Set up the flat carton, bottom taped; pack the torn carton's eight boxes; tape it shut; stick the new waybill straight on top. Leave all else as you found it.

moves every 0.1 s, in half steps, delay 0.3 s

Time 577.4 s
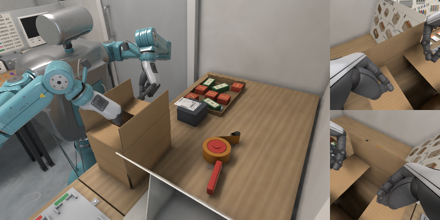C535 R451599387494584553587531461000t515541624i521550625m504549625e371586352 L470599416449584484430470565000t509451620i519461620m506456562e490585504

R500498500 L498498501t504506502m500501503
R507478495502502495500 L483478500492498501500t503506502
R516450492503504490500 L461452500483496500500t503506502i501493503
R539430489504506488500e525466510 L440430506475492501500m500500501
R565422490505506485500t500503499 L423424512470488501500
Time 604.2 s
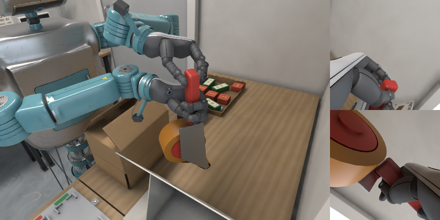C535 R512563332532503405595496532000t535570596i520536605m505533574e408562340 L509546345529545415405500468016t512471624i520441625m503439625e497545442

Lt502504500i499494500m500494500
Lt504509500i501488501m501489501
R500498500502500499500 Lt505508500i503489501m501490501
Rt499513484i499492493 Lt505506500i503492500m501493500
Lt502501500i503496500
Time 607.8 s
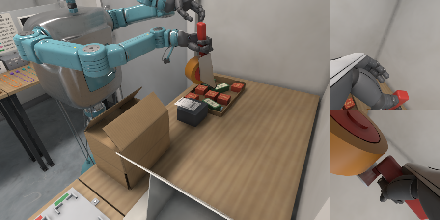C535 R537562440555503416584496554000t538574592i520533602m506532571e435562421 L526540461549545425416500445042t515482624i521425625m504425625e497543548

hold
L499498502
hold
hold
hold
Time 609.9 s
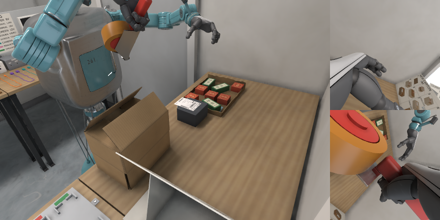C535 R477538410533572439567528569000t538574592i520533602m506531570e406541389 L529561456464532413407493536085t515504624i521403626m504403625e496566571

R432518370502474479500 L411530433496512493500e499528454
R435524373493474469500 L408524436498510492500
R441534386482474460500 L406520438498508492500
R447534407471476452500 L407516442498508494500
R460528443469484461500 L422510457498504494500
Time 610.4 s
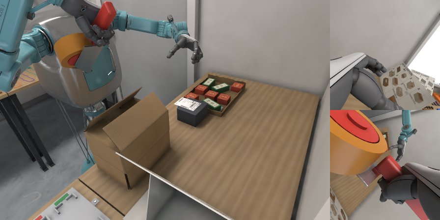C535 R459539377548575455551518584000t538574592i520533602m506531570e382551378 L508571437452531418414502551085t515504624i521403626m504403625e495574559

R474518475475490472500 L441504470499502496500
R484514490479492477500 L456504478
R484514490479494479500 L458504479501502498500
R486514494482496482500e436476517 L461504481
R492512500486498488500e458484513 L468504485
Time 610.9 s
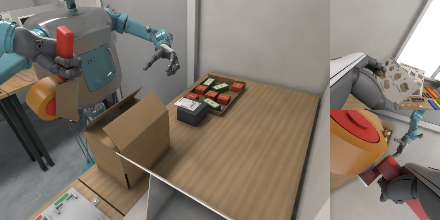C535 R448546356577544454542520589000t538574592i520533602m506532570e352562377 L487575425450532420417507555085t515504624i521403626m504403625e491584546

R497510505489498491500e478508509 L478504490499500498500e494504487
R498508507489496493500e493534506 L483502491e493498490
R491506505489498493500e500548506 L481500491
R490508503489498493500e504554507 L479506492502500499500
R496508501491500492500e502546508 L483502491
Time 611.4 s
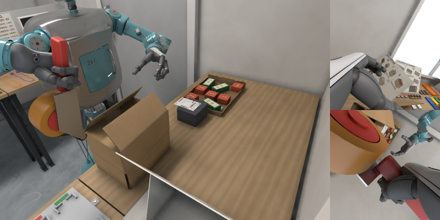C535 R447549355585520452542528586000t538574592i520533602m506531570e338561381 L477576420450534420417508556085t515504624i521403626m504403625e489588540

R497508503489500493500e498536509 L483502491499500498500
R495510504489498493500e495532510 L478504490499502498500
R495518506489498493500e498540513 L475508487
R501550510492500494500e501564523 L468524478501500498500
R507576515497500497500e499570530 L465536473
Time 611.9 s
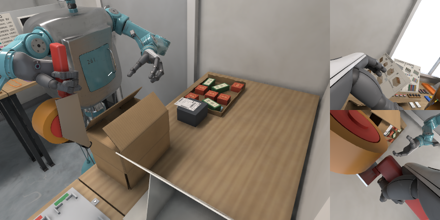C535 R445551356587508451544532584000t538574592i520533602m506531570e339574383 L472577417450534421418509556085t515504624i521403626m504403625e487589536

R508572514e495552526 L472536475
R505550511e495532518 L483528484
R502524508499500502500e497514509 L494516493
Re496500501
hold
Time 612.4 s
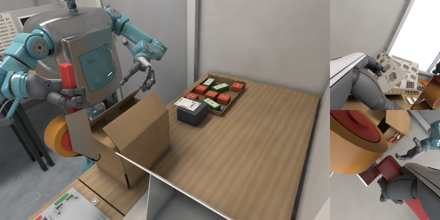C535 R446564358588500452546534582000t538574592i520533602m506531570e339589389 L465583411450536421418510557085t515504624i521403626m504403625e482594531

hold
R504498505 L500518500t500496500i500503500m500504500
R507500510499498504500 L500540500499500498500t500490500i500508500m500510500
R508500514497498505500 L499564502498500499500t500497500i500501500m500501500
R509500516 L499576502498500499500t500486501i500508501m500504500
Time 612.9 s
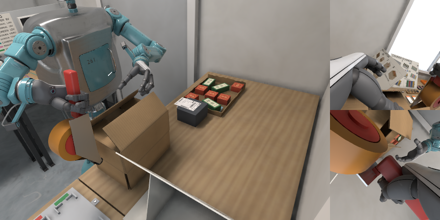C535 R446567359588499452546535582000t538574592i520533602m506531570e339591390 L464585410450535421418510557085t515504624i521403626m504403625e481595530

R509502516497498503500 L498578501498500499500t500497500i500503500m500504500
R508502514 L500572500499500496500t499502500i500502500m500501500
R507500508499500504500 L500562500i500500499m500498500
R507500508 L500550500i500502499e487514506
R511498515504498499500 L500532500
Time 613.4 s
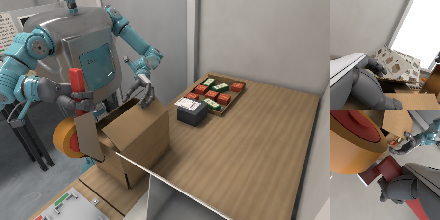C535 R448567363588500453544537582000t538574592i520533602m506531570e339590389 L464600411450534420418513556065t517491625i521412626m504410625e475604533

R514498519510498493500 L502522499t495493500i500504500m498504500
R510498514517498487500 Lt496479498i500512500m498509500
R504500505519498486500 Lt497466495i499520499m498514499
R500500500514500492500 Lt497466493i499520497m498517498
R502498501509500495500 Lt495483496i500508498m498514498
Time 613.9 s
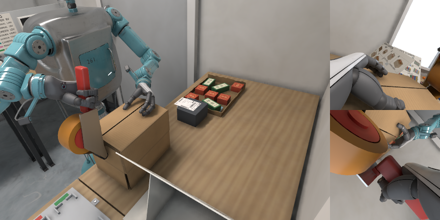C535 R450568366588500453544535583000t538574592i520533601m506532570e340590390 L463608411450534420419514557069t521495625i521414625m506409625e472607534

R503498503506500498500t497512486 Lt495504501i500495501m498506500
Lt495516504i500488502m499500501
Lt495519504i500489502m499497501
Lt495517503i500492501
Rt497512486 Lt496514501i501494500m499496500
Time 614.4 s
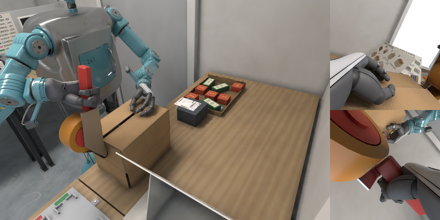C535 R451567367589497454545524586000t538574592i519533601m505533572e341595392 L464609410451535420419514556021t521463620i521433624m505421624e472607534

Lt496511501i501495500m499496501
Lt496510501m499496501
R501498502505500496500 Lt495509500i500497500m499496501
R501498502510500493500
R503498503514500490500e504522513 Lt495507500
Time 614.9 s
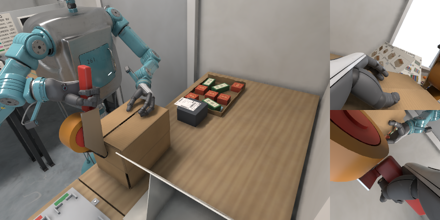C535 R451567367589497454545524586000t537574592i519533601m505533572e341595392 L464609410451535420419514556046t520481624i521419625m505419624e472607534

R505498503513498488500
R503498503511498488500 Li500499500
R503498503
hold
hold
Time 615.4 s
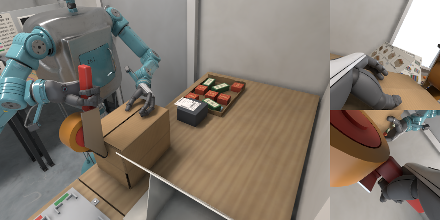C535 R451567367589494455545518588000t537574592i519532601m505534572e343598393 L464609410451535420419514556054t520486624i521416625m505418625e472607534

Lt495505500
R502498501509500495500 L502508501
R503498503510498493500 L506508505
R506492507508498493500e504510505 L506508507
R511480515501500498500e500490492
R518470524497500503500e496472478
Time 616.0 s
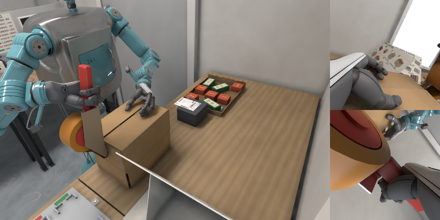C535 R451567367589493456545516588000t536574593i519532601m505534572e344599394 L464609410451534420419514556055t520486624i521415625m505418625e472607534

R521464529492500509500e497458470
R522466533484502515500e495436462
R523474535471506528500e490402453
R523482535466508531500e494386454
R522482531471506528500
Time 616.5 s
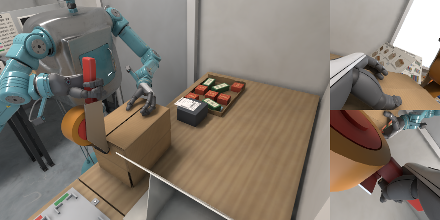C535 R454562372590493458543521588000t536574593i519532601m505534572e344594390 L464609411451535420419514556056t520487625i521415625m505416625e473607535

R524486532482502516500
R529496541495498504500 L502510499
R534508550501496498500
R537510554500496500500
R538510555497498503500 L500500500
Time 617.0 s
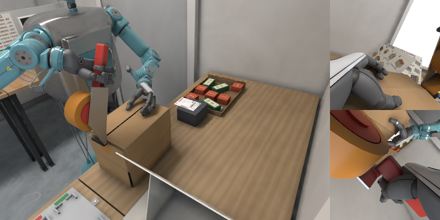C535 R461557380589500455539551577000t537574592i519531600m505532571e346572380 L464609411451534420419514556056t520487625i521415625m505416625e473607535

R541512561495498506500 L500484500
R546516563493500506500 L485476513m499499500
R549516571493500504500 L451482540t499502500i500499500
R550516575493500504500 L423496563m500499500e470544547
R550516575493498504500 L413500570t500501500e461548549
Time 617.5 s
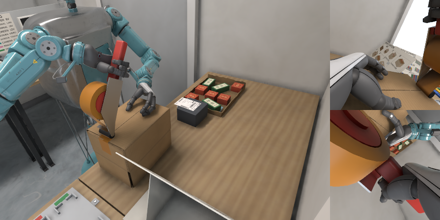C535 R470559395590500457536555576000t537574592i519531600m505534572e361579380 L464608411451535420419514556060t516490625i521415625m504416625e473606535

R552518574493498504500 L429508557e463540543
R551520572493500504500 L462520528e473526527
R551520572493500506500 L488526508e487512512
R550520570493500506500
R549520571491500505500
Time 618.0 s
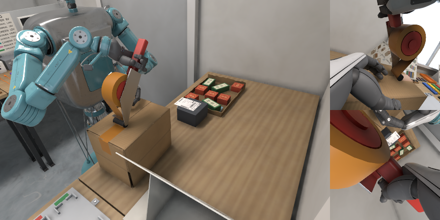C535 R483563414591502458531564570000t536574592i519531600m505534572e386584385 L447607425451535420418514556062t515492625i521415625m504415625e466616545

R549522571491500505500
R549522571491500505500
R548522569491500505500e559506557 Lm498501500
R548522569492500507500e555504559
R548524569492500507500
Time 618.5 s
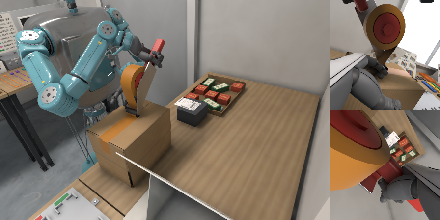C535 R496569433590504457526573563000t536574592i519531600m505534572e408584396 L446609426451535420419514556062t515492625i521415625m505414625e464618547

R547526567491500505500 L501506498m498501501
R547524567491498505500
R542526563486500510500
R534526550476504518500
R529530541465508523500e544448562
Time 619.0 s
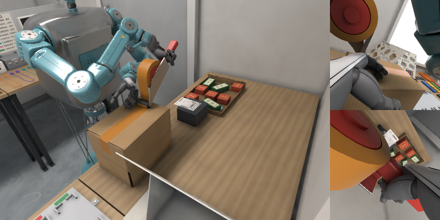C535 R509575451590506457520582553000t536574592i519531600m505534572e424581412 L446609426451535420419514556062t515492625i521415625m505414625e464617547

R529536541459510525500e544426570 Lm498500500
R525542534463508524500e535428567
R514548519479504515500e518452538
R502548499492502509500e505480509
R493534485497500505500e497498489 Lm498500500
